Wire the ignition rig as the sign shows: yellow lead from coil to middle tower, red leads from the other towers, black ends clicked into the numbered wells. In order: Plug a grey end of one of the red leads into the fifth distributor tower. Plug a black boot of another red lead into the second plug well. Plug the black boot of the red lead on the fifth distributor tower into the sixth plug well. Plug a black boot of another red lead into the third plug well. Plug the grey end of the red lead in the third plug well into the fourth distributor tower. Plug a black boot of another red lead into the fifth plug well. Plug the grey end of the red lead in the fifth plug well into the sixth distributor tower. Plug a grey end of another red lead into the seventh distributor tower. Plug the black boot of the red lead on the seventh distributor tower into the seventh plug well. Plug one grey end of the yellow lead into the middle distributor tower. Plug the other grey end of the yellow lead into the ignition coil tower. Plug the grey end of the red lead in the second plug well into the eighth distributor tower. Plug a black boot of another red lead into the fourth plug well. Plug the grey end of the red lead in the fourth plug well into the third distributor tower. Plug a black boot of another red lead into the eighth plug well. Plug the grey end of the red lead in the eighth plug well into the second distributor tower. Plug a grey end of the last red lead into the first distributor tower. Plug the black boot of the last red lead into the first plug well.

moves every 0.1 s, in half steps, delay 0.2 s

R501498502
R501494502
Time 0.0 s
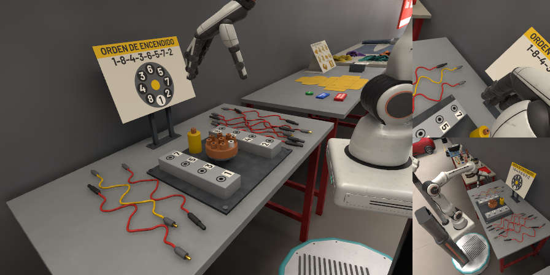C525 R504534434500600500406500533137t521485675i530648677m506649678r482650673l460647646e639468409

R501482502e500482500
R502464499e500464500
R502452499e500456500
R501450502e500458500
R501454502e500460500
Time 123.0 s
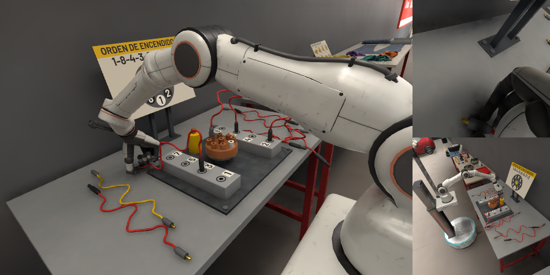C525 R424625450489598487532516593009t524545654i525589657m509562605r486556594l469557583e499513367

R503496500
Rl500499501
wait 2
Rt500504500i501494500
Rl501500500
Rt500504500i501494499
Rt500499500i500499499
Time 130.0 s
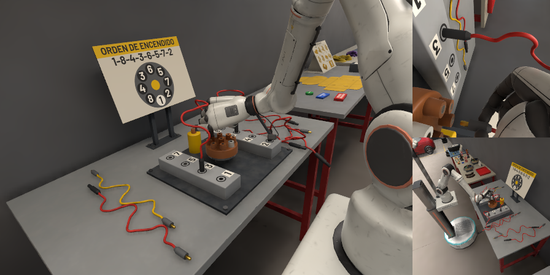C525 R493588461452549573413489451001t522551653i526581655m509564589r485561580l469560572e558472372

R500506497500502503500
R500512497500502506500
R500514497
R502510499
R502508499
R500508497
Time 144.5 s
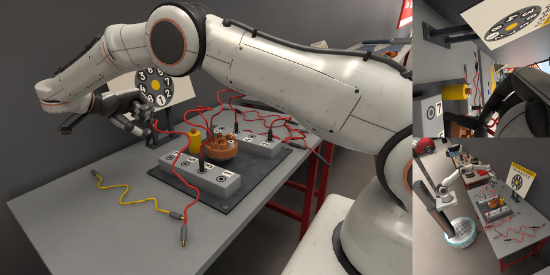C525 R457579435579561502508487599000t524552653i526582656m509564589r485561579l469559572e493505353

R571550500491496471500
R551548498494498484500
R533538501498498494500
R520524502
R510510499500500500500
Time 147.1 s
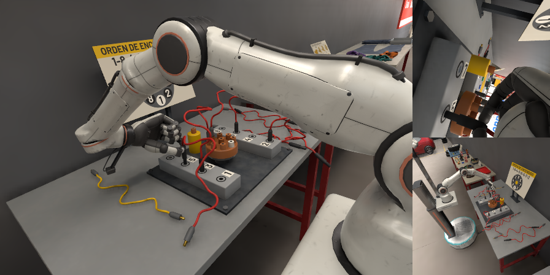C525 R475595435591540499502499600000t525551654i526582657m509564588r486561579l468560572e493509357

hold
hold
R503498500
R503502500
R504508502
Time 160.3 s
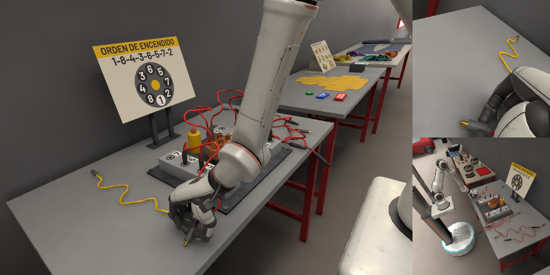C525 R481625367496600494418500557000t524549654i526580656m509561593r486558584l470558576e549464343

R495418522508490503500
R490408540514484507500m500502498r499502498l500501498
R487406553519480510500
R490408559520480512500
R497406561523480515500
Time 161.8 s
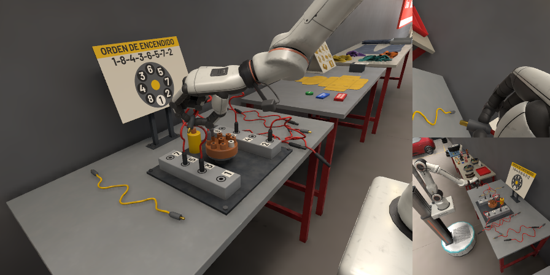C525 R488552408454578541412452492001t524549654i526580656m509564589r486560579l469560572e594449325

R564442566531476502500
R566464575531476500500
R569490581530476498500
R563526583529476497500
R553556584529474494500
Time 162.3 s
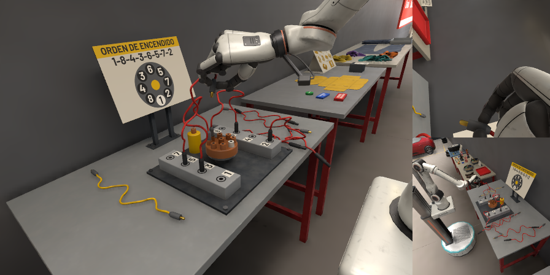C525 R503538424442564550419457461001t524549654i526580656m509564589r486560579l469560572e593449331

R539576580528474492500
R531584573526476494500
R524590569525476495500
R518592564523476493500
R511594562522478495500
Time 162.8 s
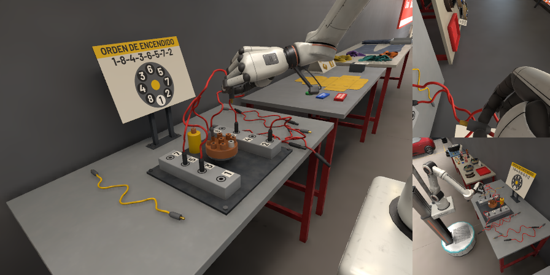C525 R515556446432554549431474433001t524549654i526580656m509564589r486560579l469560572e590459365

R504592560520480496500
R491588560519482497500
R473580560516484500500
R456554550510492499500
R447526537
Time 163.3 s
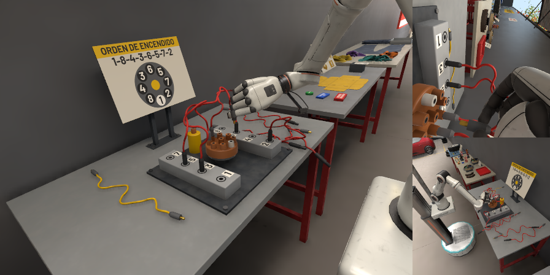C525 R515581463423547543447491415001t524549654i526580656m509564589r486560579l469560572e588481393

R453506525
R463502516500502500500
R481500508
hold
hold
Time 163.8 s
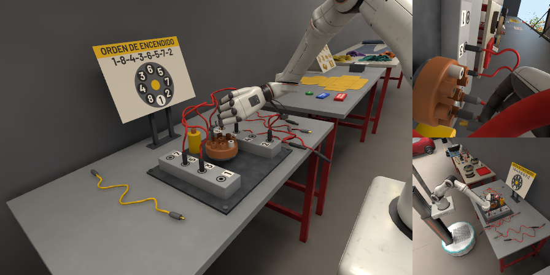C525 R504588472422547542449493414001t524549654i526580656m509564589r486560579l469560572e583488397

hold
hold
hold
R499498496500508503500
R497498497500518503500
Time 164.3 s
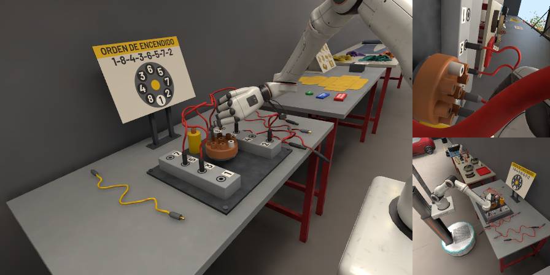C525 R503588472422547543449494414001t524549654i526580656m509564589r486560579l469560572e583488397

R497498497501520502500
R500498497501520502500
hold
hold
hold
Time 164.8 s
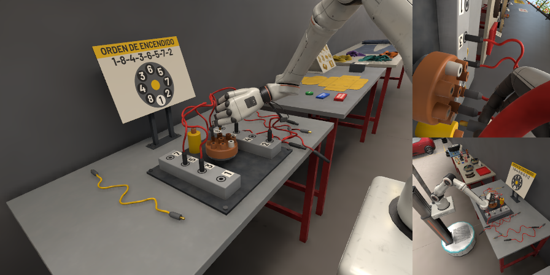C525 R503588472429546554437493423001t524549654i526580656m509564589r486560579l469560572e582482393

R499506498500500503500
R495514497500502506500
R495514497
R499510498
R502508499
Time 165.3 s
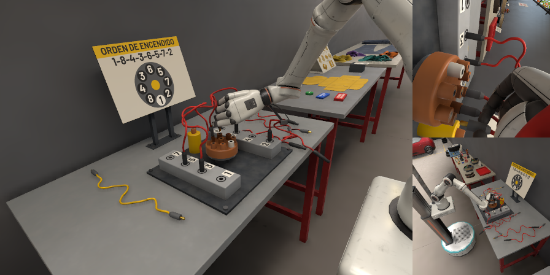C525 R503590472429545554436492424001t524549654i526580656m509564589r486560579l469560572e582484394

R500508497
R499504498500498500500
hold
hold
R500500497
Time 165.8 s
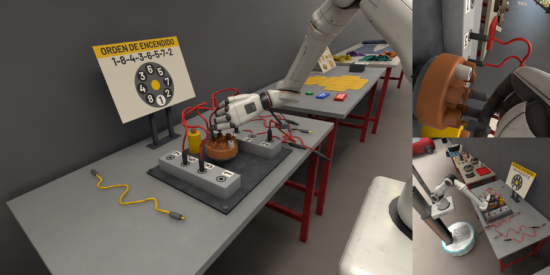C525 R503592472429545554436492423001t524550654i526580656m509564589r486560579l469560572e582485395

R500502497
R499504498
R500508500
R500512500
R499514498
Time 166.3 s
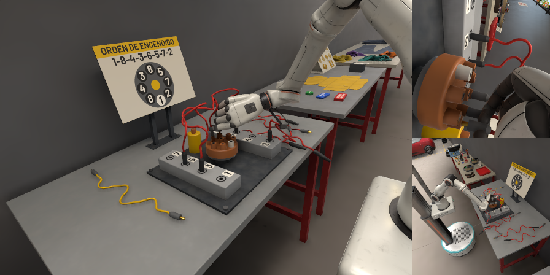C525 R503592472429545554436492423001t524550654i526580656m509564589r486560579l469560572e582486395

R499516498
R499514498
R499518498
R499520498
R499524498
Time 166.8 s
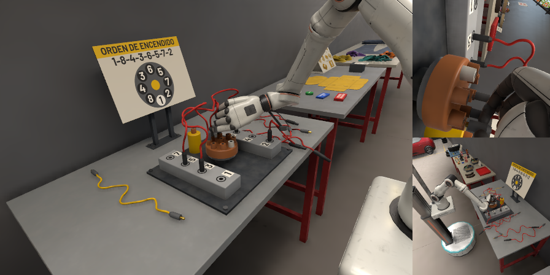C525 R503594472429545554436492423001t523550653i526580656m509564589r486560579l469560572e582487396

R499526498
R499524498
R499528498
R496530498
R496532498
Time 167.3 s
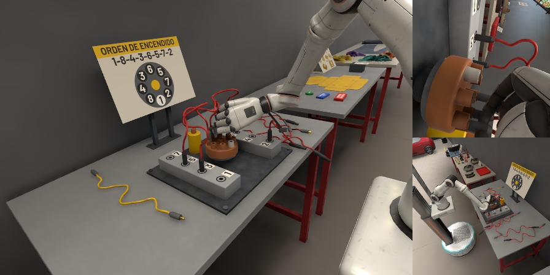C525 R503596472429545554436492423001t521550653i526580655m509564589r486560579l469560572e581488397

R496536498
R496536498
R498500501500500500500
R497500500
hold
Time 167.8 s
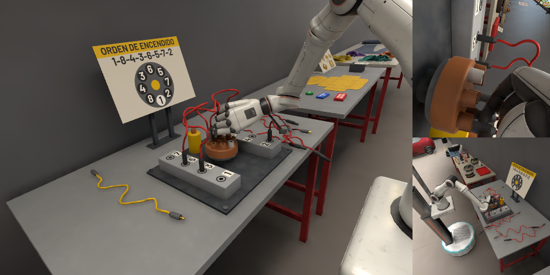C525 R503597472429545554436492424000t518551652i526580656m509564589r486560579l469560572e581488397

hold
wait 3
R497502497501498502500t509527487m500500501r500501500l501499501
R497500497t508518492i504483490m500499505r500499502l501499502
Rt506502499i500500497m500497510r500498506l501497507
Rt505491502i498512500m499500511r500497512l502496509
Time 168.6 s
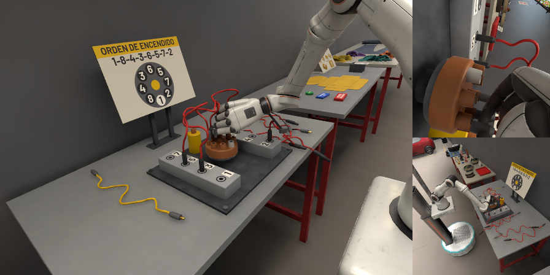C525 R503596472429545555436492424000t519550653i526580656m509564589r486561579l469559572e582488397

Rt505490503i497513501m499500509r500498507l501497509
R499500496t503490503i498512502m499502505
R503498495t501496500i499506501m500500503r500500503
R503496492t500500499i499506501m500500502l500500502
R511492488i499504501m500499502r500500503
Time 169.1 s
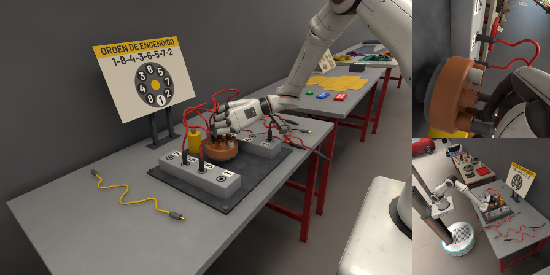C525 R503596471429545554436492423017t525539656i525592656m509563603r486557590l470555583e582488397

R517490483i500501501r500500502
R524488479i500498500m500499501
R527486477
R518490484
R506496495
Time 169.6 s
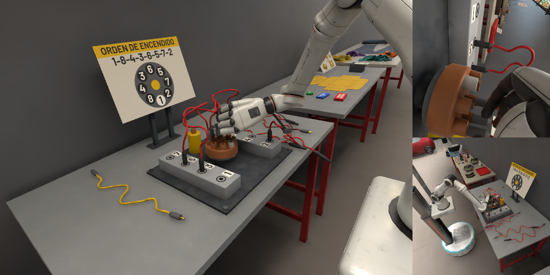C525 R507594468429544554436492423016t525540655i524594657m509562605r486557593l469555585e584484394

R500500497
hold
hold
hold
R518476482
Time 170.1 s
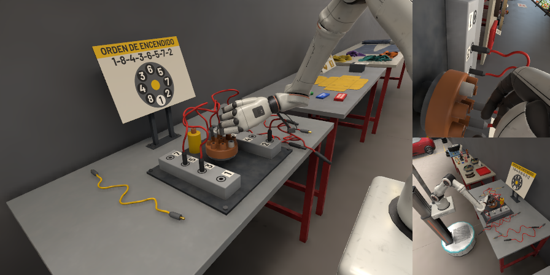C525 R509594467429544554437492423016t525541655i524593656m509562605r486557594l469555585e585483394

R535452465496504501500
R541424447490512506500
R533406437481520511500
R521394435475524514500
R507390434472526516500
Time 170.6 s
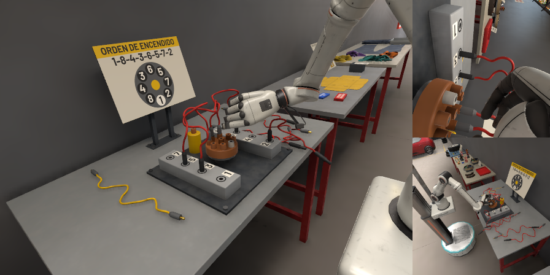C525 R516582458431545556432486428016t525541655i524593656m509562605r486557594l469555585e590469381

R489392438470526518500
R472396445469528516500
R441406458470530515500
R413418472472532513500
R395434487472532511500
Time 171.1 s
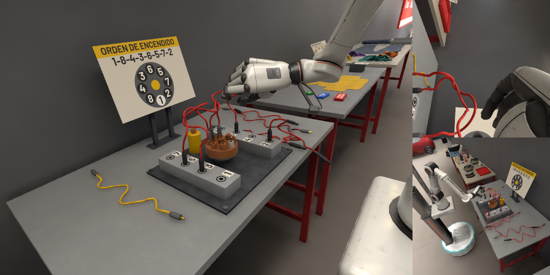C525 R514553443441553560420459457016t525541655i524593656m509562605r486557594l469555585e590452349

R384446496474534509500
R379460506478534508500
R380470508480532507500
R390476507482526507500
R412482504488518508500
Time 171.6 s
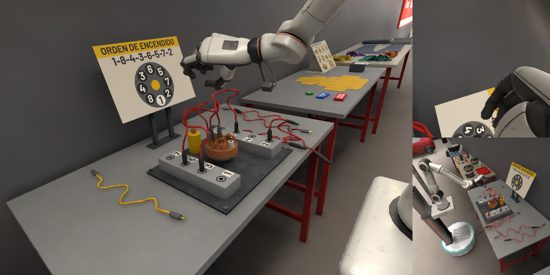C525 R481538442458567562416446501016t525541655i524593656m509562605r486557594l469555585e586450338

R436486502492512506500
R456492501495508504500
R476494500500504503500
hold
hold
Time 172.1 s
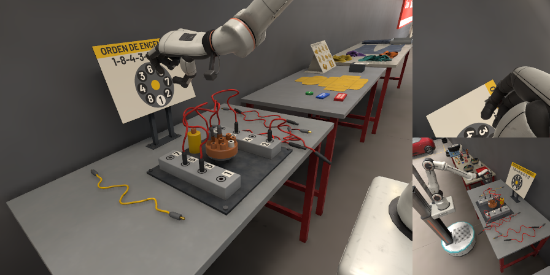C525 R465536442463571560418444516016t525541655i524593656m509562605r486557594l469555585e580451340

hold
hold
hold
B499498500
B497490500
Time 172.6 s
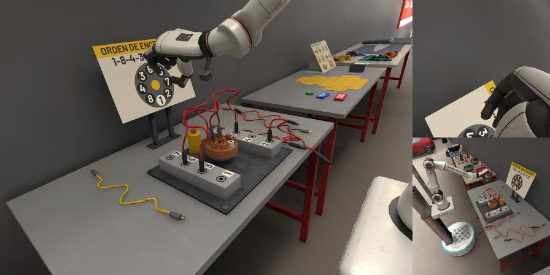C525 R464535442463570561419444515016t525541655i524593656m509562605r486557594l469555585e579451340

B493479500
B489467500
B485457500
B483450500
B481445500
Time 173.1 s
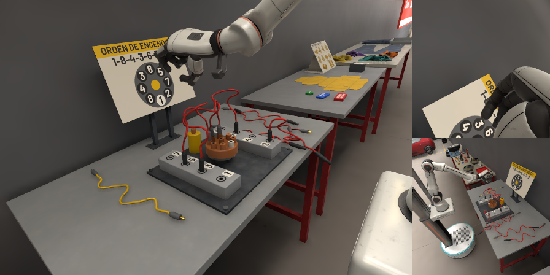C525 R479535451463570561419444515016t525541655i524593656m509562605r486557594l469555585e592451348

B480441500
B480441500
B481442500
B482446500
B484451500
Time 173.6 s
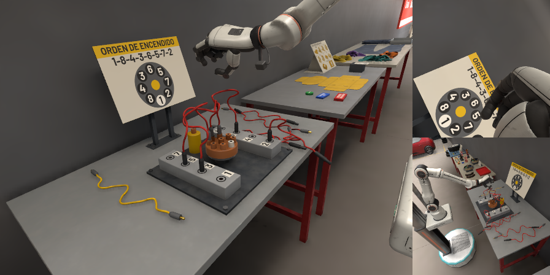C525 R508535469463570561419444515016t525541655i524593656m509562605r486557594l469555585e621451365

B487461500
B490471500
B494482500
B497492500
hold
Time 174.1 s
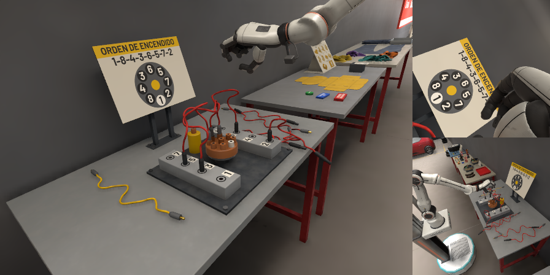C525 R524535478462570561419443515016t525541655i524593656m509562605r486557594l469555585e638451376

hold
hold
hold
R515510524497510503500
R530524551491522505500
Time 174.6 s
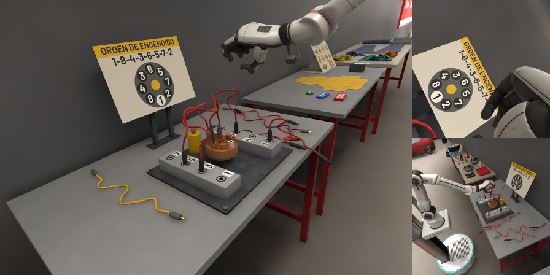C525 R524536478463570561419444515016t525541655i524593656m509562605r486557594l469555585e639451376

R544538573487530503500
R554546585487538503500
R558550590484542503500
R559552591481544503500
R558550590483544504500
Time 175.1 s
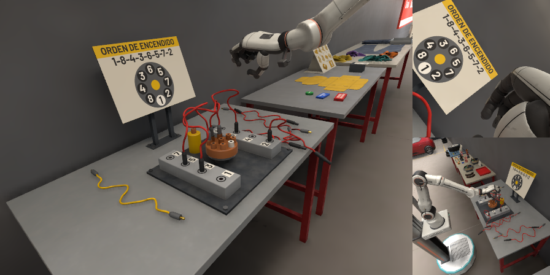C525 R536547498478577560430445545016t525541655i524593656m509562605r486557594l469555585e633455384

R558552587481544506500
R556552584481542508500
R550552581479542513500
R546554579480544517500
R541558576482544518500
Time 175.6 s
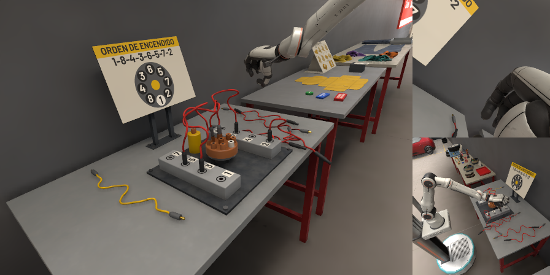C525 R551562521493588548459454579016t525541655i524593656m509562605r486557594l469555585e626463398

R531564571482544518500
R516568562480544523500
R487574540478538524500
R459574517478534524500
R433566489477528525500
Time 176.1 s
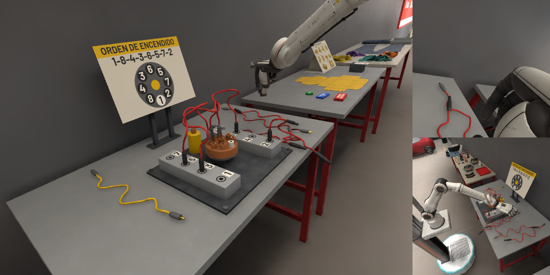C525 R554584538488595528505472596016t525541655i524593656m509562605r486557594l469555585e618477414

R419556469472524526500
R412552459472518526500
R416554456474514525500
R436560468482508516500
R459562483491502508500
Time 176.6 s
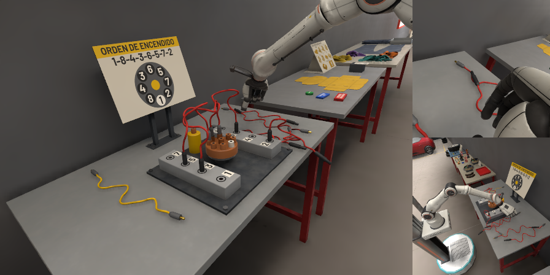C525 R533599529471595509527499596016t525541655i524593656m509562605r486557594l469555585e607492419

R482552494
R492536499
R497516500
hold
hold
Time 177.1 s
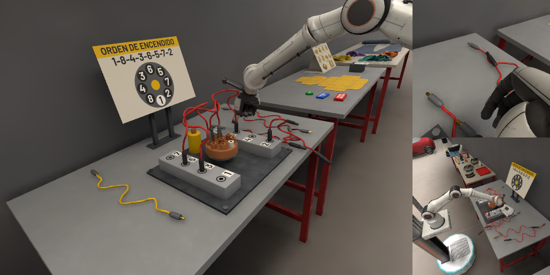C525 R526612527468594506528504596016t525541655i524593656m509562605r486557594l469555585e602501422

hold
hold
R502512506503512503500
R502528512505524506500
R500536513507528505500
R500534513507528505500
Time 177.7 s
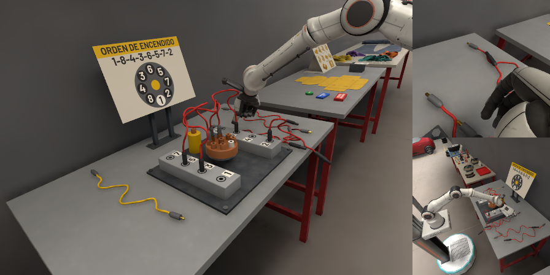C525 R527613528466594509533503594016t525541655i524593656m509562605r486557594l469555585e601504422

R500532513508528506500
R499532511508526506500
R497530508505516503500
R495526507
R495518504
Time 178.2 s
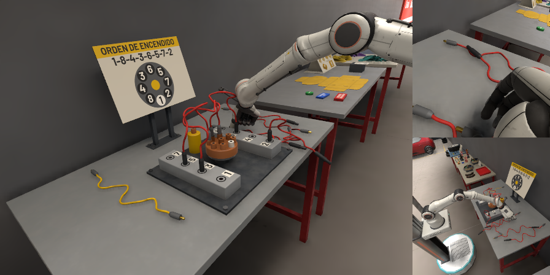C525 R526623533465591523555500583016t525541655i524593656m509562605r486557594l469555585e596516423

R497512503
hold
hold
R500510497t499499501
Rt499503501i500496500
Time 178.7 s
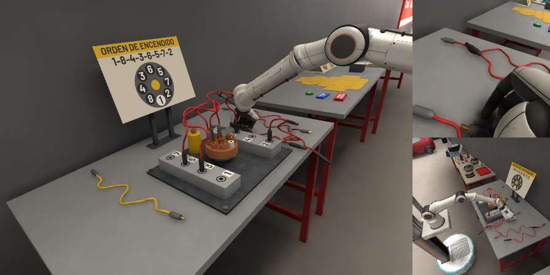C525 R525626534465591523556501583015t525541654i524593656m509562605r486557594l469555585e595519423

R500508497i501495500
R502506499t500504500i501495500
Rt500503500i501495500m500500501
R503506497i500495500
Rt499502500i500495500
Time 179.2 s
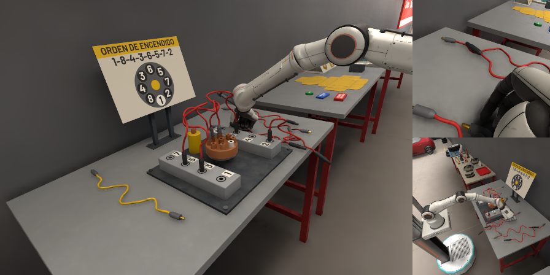C525 R524626534465591523556501583010t525544654i525589657m509562605r486557594l469555585e595519423

Rt499503500i500495500
Rt499503500i501495500
Rt499504501i501495500
Rt499504501i501495500
Rt500507497i501492496m500500499r500500499l501500499
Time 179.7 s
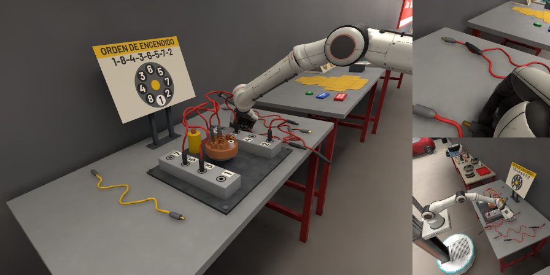C525 R524626534465591523556500583003t525547655i526581657m509561605r486557594l469555585e595519423

Rt501518491i503483489m500500496r500500496l501501496
Rt503528484i505475482m500499495
R504506499i506475483m500500495r500500496l501501496
Rt503529484i506473482m500500495r500500496l501501496
Rm500500495r500500496
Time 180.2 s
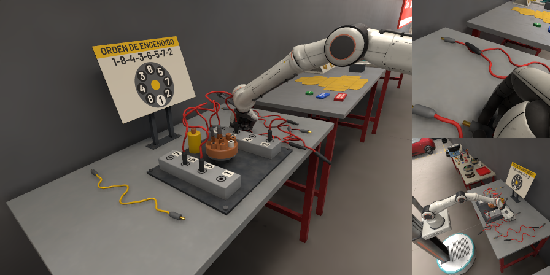C525 R524626534465591524556500583000t525549654i526579656m509561601r486557589l470556581e595520423

Rm500500496r500501496l500501497
Rm500500496r500501496l500501497
Rm500500496r500501496l500501497
R504502499m500500496r499501496l500501497
R504498499
